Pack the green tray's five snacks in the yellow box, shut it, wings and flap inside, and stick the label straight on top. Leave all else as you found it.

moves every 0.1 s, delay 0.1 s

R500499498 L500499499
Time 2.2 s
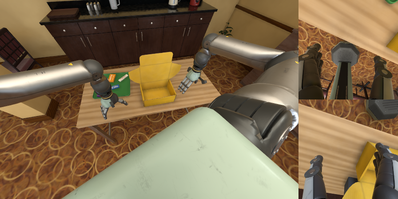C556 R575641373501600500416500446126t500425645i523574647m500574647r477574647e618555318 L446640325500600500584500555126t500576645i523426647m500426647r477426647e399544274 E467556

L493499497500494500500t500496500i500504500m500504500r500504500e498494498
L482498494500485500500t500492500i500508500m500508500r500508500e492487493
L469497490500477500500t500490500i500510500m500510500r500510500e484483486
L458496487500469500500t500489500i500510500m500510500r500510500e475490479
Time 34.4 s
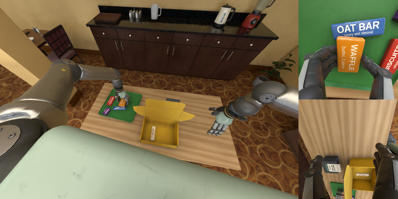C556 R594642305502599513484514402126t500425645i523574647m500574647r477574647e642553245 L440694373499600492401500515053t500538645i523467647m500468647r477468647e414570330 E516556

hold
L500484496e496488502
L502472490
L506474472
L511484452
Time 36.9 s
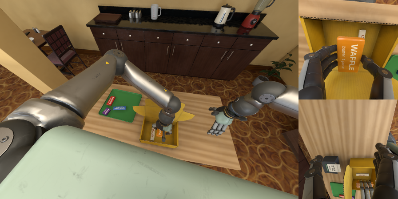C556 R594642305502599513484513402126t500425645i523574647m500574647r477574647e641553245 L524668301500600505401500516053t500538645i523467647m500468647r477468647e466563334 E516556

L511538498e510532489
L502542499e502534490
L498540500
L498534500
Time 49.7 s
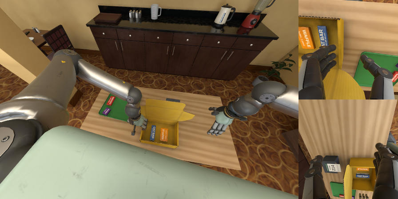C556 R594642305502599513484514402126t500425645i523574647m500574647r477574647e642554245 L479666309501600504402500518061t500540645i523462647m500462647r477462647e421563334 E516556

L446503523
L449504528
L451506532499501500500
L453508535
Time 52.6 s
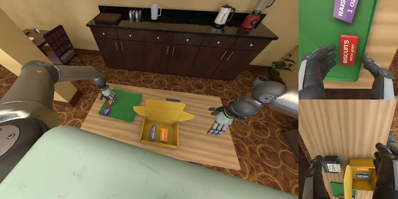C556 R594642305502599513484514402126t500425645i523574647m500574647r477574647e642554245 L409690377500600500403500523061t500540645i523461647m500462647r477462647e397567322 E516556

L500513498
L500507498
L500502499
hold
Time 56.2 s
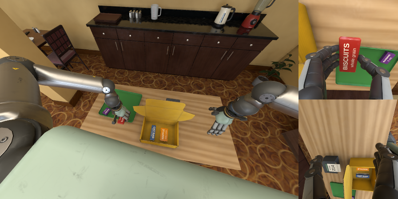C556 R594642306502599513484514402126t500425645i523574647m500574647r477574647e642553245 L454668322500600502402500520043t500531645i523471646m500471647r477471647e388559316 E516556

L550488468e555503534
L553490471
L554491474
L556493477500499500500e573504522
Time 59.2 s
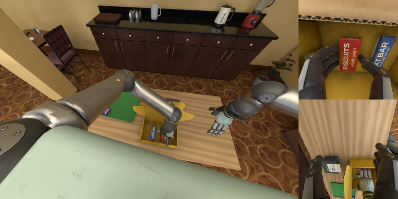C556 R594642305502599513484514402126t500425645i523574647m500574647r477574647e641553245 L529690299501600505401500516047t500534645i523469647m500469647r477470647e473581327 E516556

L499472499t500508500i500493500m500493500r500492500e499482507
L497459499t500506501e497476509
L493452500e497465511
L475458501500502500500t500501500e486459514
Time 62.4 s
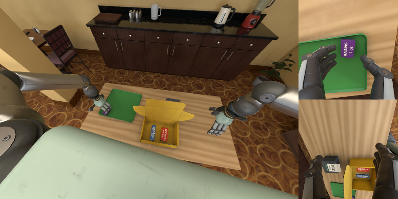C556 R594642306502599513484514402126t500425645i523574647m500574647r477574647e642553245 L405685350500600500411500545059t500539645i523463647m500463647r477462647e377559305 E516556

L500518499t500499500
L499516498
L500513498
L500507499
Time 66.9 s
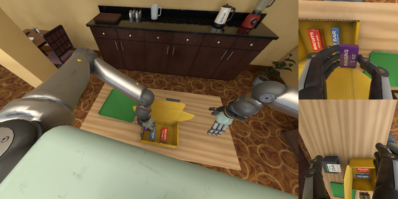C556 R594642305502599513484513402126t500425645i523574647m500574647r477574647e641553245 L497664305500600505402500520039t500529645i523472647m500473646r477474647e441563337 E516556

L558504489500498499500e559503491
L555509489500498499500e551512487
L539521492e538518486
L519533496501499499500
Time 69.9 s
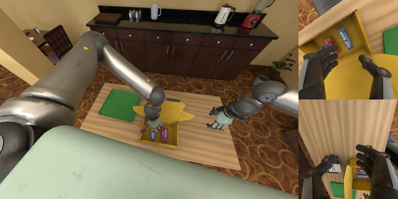C556 R594642305502599513484514402049t500460645i523527646m500527646r477527646e641553245 L503654305503600505428498570051t500535645i523466647m500467647r477467647e448547338 E516556

R476491507498500503500t500512500i500497500m500497500r500497500e493484523 L455461514500529498500
R464486511497500506500t500503500 L460465518500531498500
R457483514496500508500t500511497i500493498m500493498r500493498e484475534 L466469524500533498500
R456483515495500508500t500502500i500499500m500499500r500499500 L477476532500533497500
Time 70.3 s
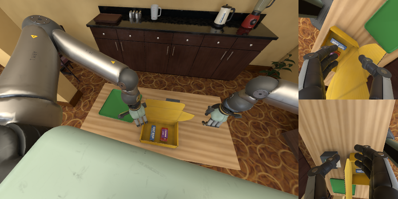C556 R585639309497599511483510402035t500471645i523523646m500523646r477523646e639550253 L484638312508600503466500594051t500535645i523466647m500467647r477467647e416537332 E516556

R459483514495500507500t500502500 L487483537501531496500
R467487510497500506500t500508499i500498500m500498500r500498500 L497492535501524496500
R478491507498500504500t500500501i500502501m500502501r500502501 L505500527501516497500
R490495503t500501500 L506502513501507498500
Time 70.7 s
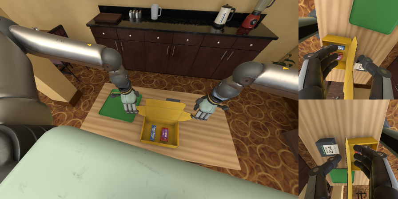C556 R568632314487599504482502402029t500475644i523521646m500521646r477521646e633542266 L478630326514599498510500600051t500535645i523466647m500467647r477467647e400534323 E516556

Rt500498501 L502500503
L500499499501500500500
hold
hold
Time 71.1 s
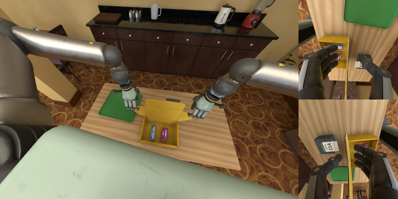C556 R565631315485599503482501402029t500476645i523523647m500523647r477523647e630542268 L479631330516599498516499599051t500535645i523466647m500467647r477467647e399535323 E516556

R500500500 L500500500 B499500500
R501500501 L501499502 B498499501
R502499502 L502499503500501500500 B496499502
R502499503 L502499505 B494498503
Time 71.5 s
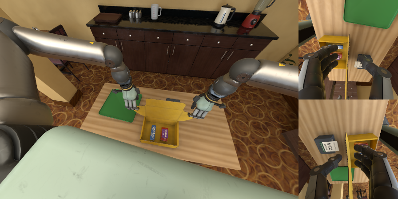C556 R565631316485599503482501402030t500475645i523523647m500523647r477523647e631542268 L479631331516599498516499599051t500535645i523466647m500467647r477467647e399535323 E516556

R502499504501501500500 L503499506 B492497504
R502499505 L503499508500501500500 B491497505
R504499507500501500500 L504499510e508496504 B489497506
R504499508500501500500 L505499512500501500500 B488496506
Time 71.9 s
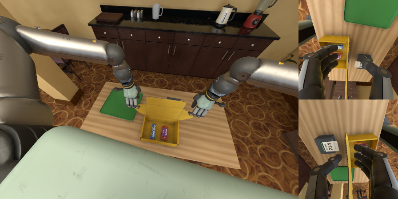C556 R566631318485599504482501402030t500475645i523523647m500523647r477523647e630542268 L480631334516599498518499598051t500535645i523466647m500467647r477467647e401535324 E516556

R504500509500502500500 L505499513501501500500 B487496507
R504500509 L506499512501502500500 B487496507
R504499510500501500500 L506499515 B486495508
R505499510500502500500 L506499516500502500500 B485495508
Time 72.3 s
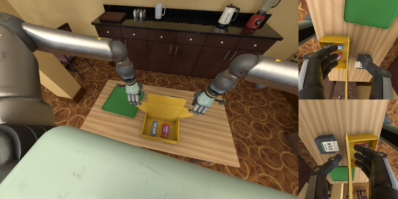C556 R568631323485599504479501402030t500475645i523523647m500523647r477523647e629542270 L483631340515599498520499598051t500535645i523466647m500467647r477467647e404534326 E516556

R506499510 L506499515 B484495508
R505499510501502500500 L506499515500501500500 B484495508
R505499510 L506499515500502500500 B485495509
R505499510500501500500 L507499515 B485495508
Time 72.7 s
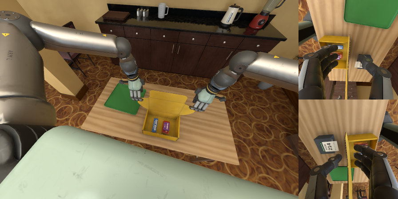C556 R570631327485599504477501403030t500475645i523523647m500523647r477523647e628542271 L485631347515599497522500598051t500535645i523466647m500467647r477467647e408534328 E516556

R505499510500502500500 L506500514501501500500 B486495508
R505500509500502500500 L506500514501502500500 B486495508
R505500509 L506499513 B487496507
R504499507500501500500e497497504 L505499511500501500500 B488496506
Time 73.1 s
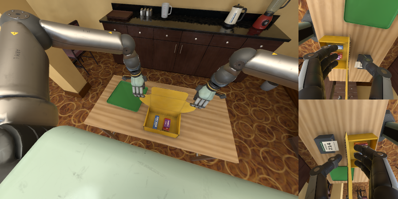C556 R572631332485599505475501403030t500475645i523523647m500523647r477523647e627542272 L488631354515599497524499597051t500535645i523466647m500467647r477467647e413534330 E516556

R503499507 L504499510 B489496506
R503499506501501500500 L504499509500501500500e510498503 B490497505
R503499505 L504499508e510498503 B492498504
R503499504500501500500 L503499506e506498502 B493498504
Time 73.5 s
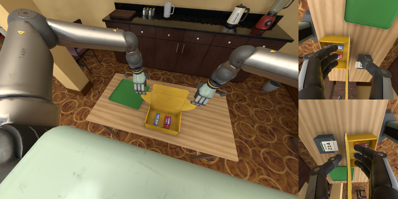C556 R574631336485599505473501404030t500475645i523523647m500523647r477523647e626541274 L490631359515599497526499597051t500535645i523466647m500467647r477467647e417533331 E516556

R501499503 L502500504501501499500 B495498503
R501499501 L501500502 B497499502
L500499500500500500500
hold
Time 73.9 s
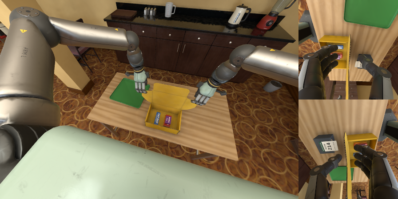C556 R575631338485599505473501404030t500475645i523523647m500523647r477523647e626541274 L491631362516599497527499596051t500535645i523466647m500467647r477467647e418533332 E516556

hold
R503507503t500503500i500497500m500497500r500497500 L501508501500499500500t500498500i500502500m500502500r500502500
R506515506t500505500i500494500m500494500r500494500 L503518502500497500500t500495500i500505500m500505500r500505500
R503522505t500505500 L504523501
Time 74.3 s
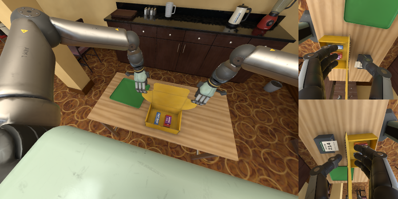C556 R576632338485599505473501404029t500476645i523522647m500522647r477522647e625542274 L492632362515599497526499596051t500535645i523467647m500467647r477467647e419533332 E516556

R499524502t500505500i500494500m500494500r500494500 L504522500t500495500i500505500m500505500r500505500
R497522500500500500500t500505500i500494500m500494500r500494500 L503520499500500500500t500495500i500505500m500505500r500505500
R496519499t500505500i500494500m500494500r500494500 L502518497t500495500i500505500m500505500r500505500
R497510499t500505500i500494500m500494500r500494500 L501510497t500495500i500505500m500505500r500505500
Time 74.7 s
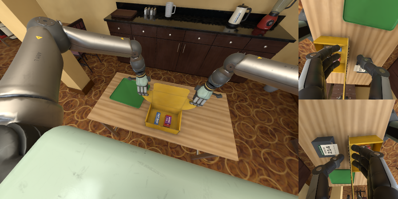C556 R576642340485599504473500404016t500481645i523515647m500515647r477515647e624547276 L493642362515599496524500597040t500530645i523472647m500472647r477472647e422539334 E516556

R499503498t500505500i500494500m500494500r500494500 L500503498t500495500i500505500m500505500r500505500
R500500499t500505500i500494500m500494500r500494500 Lt500495500i500505500m500505500r500505500
Rt500505500i500494499m500494499r500494499 Lt500495500i500505500m500505500r500505500
Rt500505500r500495499 L500500499t500495500i500505500m500505500r500505500
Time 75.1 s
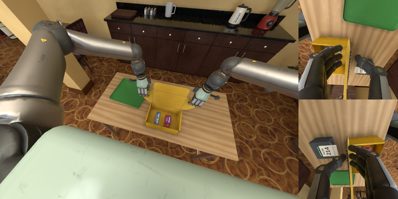C556 R575645340485599505473500404005t500487645i523509647m500509647r477509647e623549277 L494645362515599497524500597029t500525645i523478647m500478647r477478647e423541334 E516556

R500500499t500501499i500499499m500499499r500498499 Lt500495500i500505500m500505500r500505500
Rt500505498i500497499m500497499r500497499 Lt500495500i500505500m500505500r500505500
Rt500509496i500495498m500495498r500494498 L499500499t500495500i500505500m500505500r500505500
R499500499t500513494i500493497m500493497r500493497 Lt500495500i500505500m500505500r500505500
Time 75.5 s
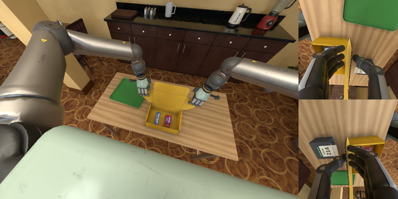C556 R576645340485599505473500404001t500488645i523506647m500507647r477507647e623549277 L494645362515599497524500597018t500519645i523484647m500484647r477484647e423541334 E516556

R499501499 Lt500495500i500505500m500505500r500505500
Rm500493497r500493497 L500500499t500495500i500505500m500505500r500505500
Lt500495500i500505500m500505500r500505500
R500501499 Lt500495500i500505500m500505500r500505500
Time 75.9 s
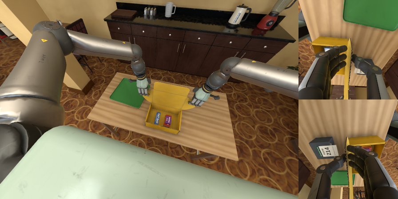C556 R575645340485599505473500404000t500489645i523505646m500506646r477506647e623549277 L494646362515599497524500597007t500514645i523489647m500489647r477489647e423541334 E516556

L500500499t500501500i500505500m500505500r500505500
Lt500497498i500501499m500501499r500501499
R500501498500501500500 L499500498500499500500t500493496i500502498m500502498r500502498
R499499496499507501500 L499498496499494500500t500487494i500503497m500503497r500503497
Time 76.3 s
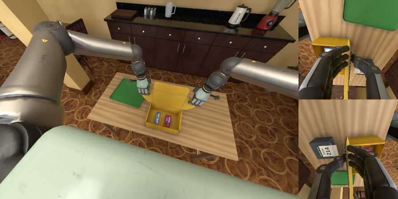C556 R576645340485599505473500404000t500490644i523505646m500505646r477506647e623549277 L494646362515599497524500597001t500513645i523494647m500494647r477494647e423541334 E516556

R498498493498514501500 L499496493498486500500i500504498m500504498r500504498
R496497490496522501500 L499496490496478500500r500505498
R493497488495529503500 L499497487495472500500m500505498r500506498e495503499
R491499488496531504500 L501498486494469499500t500491496r500507497
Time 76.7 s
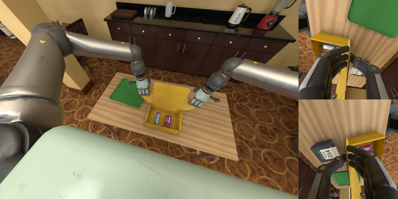C556 R575645338485599504454497411000t500489645i523504646m500505646r477507647e625550276 L493645360516599496505503600000t500510644i523494645m500493646r477492646e420543334 E516556

R490499489496531504500i500496499r500491496 L503498485494468498500r500508497
R489499490496531505500 L505499486494469498500
R488499492497531505500 L506499487494469497500
R487500492498531506500e506508491 L507500487495469495500
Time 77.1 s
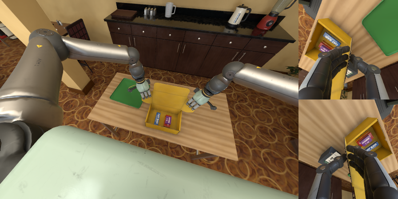C556 R571646333481598506419488442000t500489645i523504646m500505646r477507647e628555272 L494646354519598496459512590000t500510644i523495645m500494646r477492647e416546333 E516556

R486500492499531507500e508508488 L508499486496469494500
R486501492501531508500e508510487 L508499486497469493500e486510495
R485501493503531508500 L509500486498469492500e486509494
R486502494504528508500 L509501488500472491500
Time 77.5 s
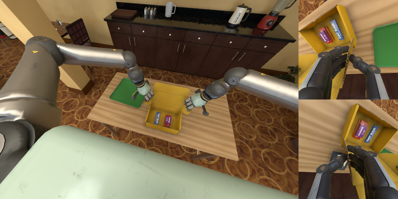C556 R565645330477596515403479485000t500490644i523504646m500505646r477507647e631557267 L498645349528596501424521561000t500510644i523495645m500494646r477492647e410551330 E516556

R488502496505524507500 L508501490501475492500
R491501497504519505500 L507500493500480494500
R493502497504514503500 L505501494501486495500i500502499r500509495
R495505493508507502500 L501504491506494494500
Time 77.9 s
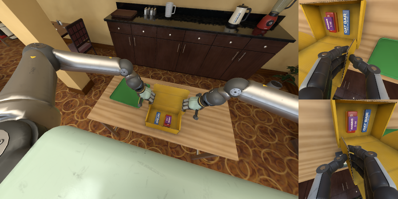C556 R560645329476592530407470519000t500490644i523505647m500506647r477507647e634562262 L502646345536592514410530530000t500510644i523495645m500493646r477492647e406555329 E516556

R496508487513501501500 L497507486511499492500
R495512481518498500500 L494510481516501490500
R495516480521498499500t500510496i500494497r500489495 L495512479518502490500
R495517481521498499500 L495514480518502491500
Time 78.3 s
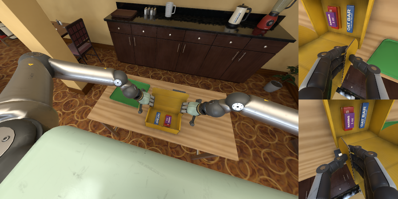C556 R558648325476585546408464518000t500491644i523505647m500506647r477507647e638567252 L501649341545585528412536530000t500510643i523493646m500493646r477493646e398561323 E516556

R497517484519498498500e504527454 L496514484517502492500e473535468
R498517486518498498500e499530458 L496514487516502492500i500505498r500507497e478538466
R499518488518499497500e493533465 L496515489517501493500e486540469
R499520489518499495500e488537472 L495516490518500494500e496543471
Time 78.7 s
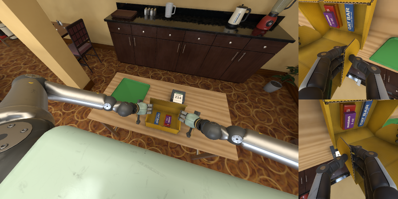C556 R556654319476570567407462506000t500491644i523506647m500506647r477506647e640579234 L500655334554571545417537542000t500509643i523492646m500493646r477494646e387576311 E516556

R500521489518500494500e484539477 L495518490518500495500e503544473
R500523490519500494500e481539483 L496520490519499495500
R500523491519500494500 L497520491519499495500
R500520493516501495500 L498517493517500495500
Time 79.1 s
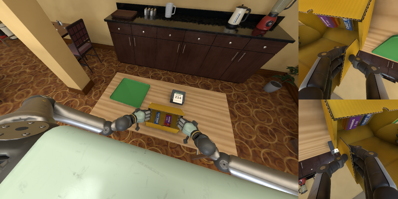C556 R555662315479553582405468496000t500491644i523505647m500506647r477507647e634594224 L498663330559553561419531550000t500509643i523494646m500493646r477492646e388594300 E516556

R500515495512501496500 L499512495513500496500
R500508497507500498500 Lt500492497i500503499m500506497r500510495
L500501498
hold
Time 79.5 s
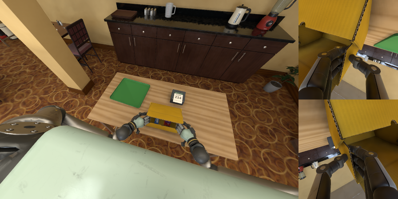C556 R555668313482539590404474492000t500491644i523505646m500506647r477508648e628603222 L498668328561539569421526555000t500509643i523494646m500493646r477492647e392604295 E516556

hold
Rt500506498i500496498m500494498r500491496 Lt500495498i500502499m500504498r500507497
Rt500501500i500499500m500499500r500498500 Lt500499500i500501500m500501500r500502500
Rt500499500i500501500m500501500r500501500 Lt500501500i500499500m500499500r500499500
hold
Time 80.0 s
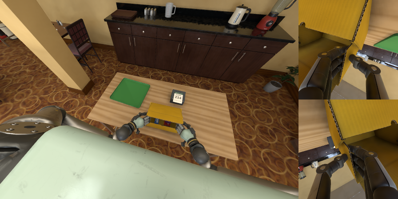C556 R555668313482539590404474492000t500490644i523505647m500507647r477509648e628603222 L497668328561539569421526555000t500510644i523494646m500492646r477491647e392604295 E516556

Rt500499499i500501499m500501499r500500499 Lt500501500i500499500m500499500r500499500
Rt500499500i500502500r500500499 Lt500501500i500498500m500499500r500499500
Rt500496500i500504500m500504500r500503499 Lt500504500i500496500m500496500r500496500
Rt500491501i500510501m500509500r500509499 Lt500509500i500490500m500491500r500492499
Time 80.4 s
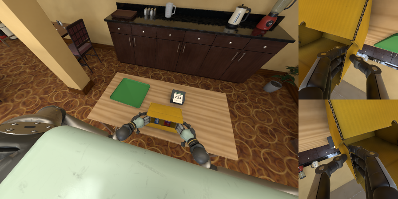C556 R555668313482538591404474492002t500489644i523507646m500509647r477511648e628603222 L497668328561539569421526555003t500512644i523492646m500491646r477490647e392604295 E516556

Rt500485501i500513500m500511500r500511499 Lt500514500i500488500m500489500r500490499
Ri500511500m500510500 Lt500513501i500490501r500492500
Rt500494501i500507500m500506500 L500499499t500506501
Rt500499500r500502500 Lt500500501m500497500
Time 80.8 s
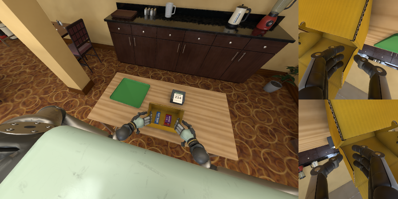C556 R555668313482538590404474492026t500476645i523519646m500519647r477520647e628603222 L498668328561539569421526555026t500524644i523481646m500481646r477480646e392604295 E516556

R499497495t500502500 L498497495
R497492484 L494491484t500498500i500499500
R496486472 L489486473
R499482466500501500500 L484484467498500499500
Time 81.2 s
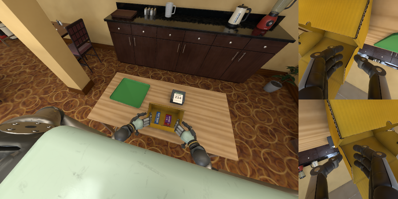C556 R554666308482539590404474492027t500477645i523521647m500521647r477521647e628603220 L496666324561539569421526555027t500523645i523479647m500479646r477479647e390603293 E516556

R508483470498503502500 L479487470493499498500e481485491
R530490488495506506500 L470497484481499494500e471462499
R550495504493509510500 L464505496471499490500
R559497511492510511500 L464507503466499489500
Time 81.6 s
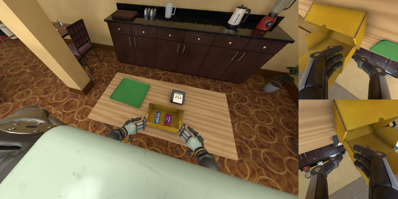C556 R563660300485542589405468499026t500477645i523521647m500521647r477521647e633595214 L485663315563548562422541548027t500523645i523479647m500479646r477479647e382595291 E516556

R560497511491511511500 L469503504465498489500
R560497510491511511500 L477496506464498490500
R559496511491511511500 L485489509464499490500
R556494516489512513500 L493481514464499490500
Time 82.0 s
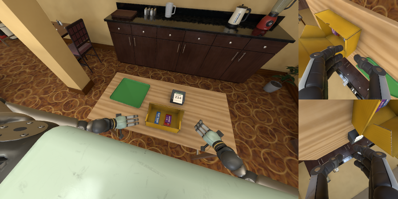C556 R589660305492552585413454520026t500477645i523521647m500521647r477521647e641576208 L474663316570562535430570516027t500523645i523479647m500479646r477479647e368569286 E516556

R549491526487514515500 L500474519464499490500
R530487538486517517500 L508466524465499490500
R508485545484518519500 L514461526466499491500
R486483548484518518500e501512543 L519457527465498490500
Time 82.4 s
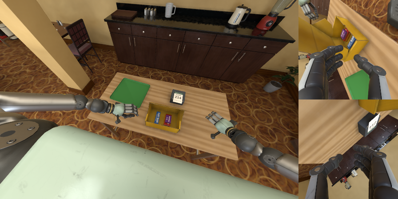C556 R606656318496566575433442547026t500477645i523521647m500521647r477521647e644565208 L476650324579560505443578475027t500523645i523479647m500479646r477479647e366561287 E516556

R470485544485517516500e497518557 L521458524465498490500
R458490542486516515500e491523567 L522461519465499490500
R453496539486516516500r500499500e483524573 L522465514467499490500
R452502536486516516500e476521573 L519474508475499492500
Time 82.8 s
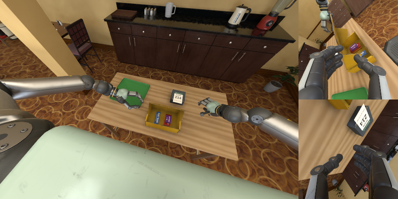C556 R593651338496579561463442572026t500477645i523521647m500521647r477522647e642572230 L485633333588544480455561435027t500523645i523479647m500479646r477479647e372563296 E516556

R451506534486516516500 L515481503483499495500
R450509532486516516500 L508490499492499497500
R450512529487515515500
R450514528488514514500 L500499498500500500500
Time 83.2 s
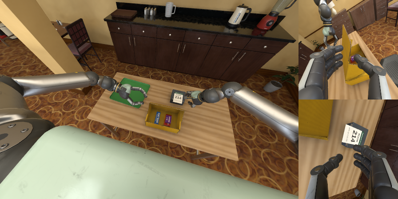C556 R571654353488588546495453588026t500477645i523521647m500521647r477521647e630581259 L490626334591533473459549423027t500523645i523479647m500479646r477479647e376565301 E516556

R450515528489514513500
R451517527490513513500e454511540
R455517524491511512500e456508533
R465513518493509509500e463506525
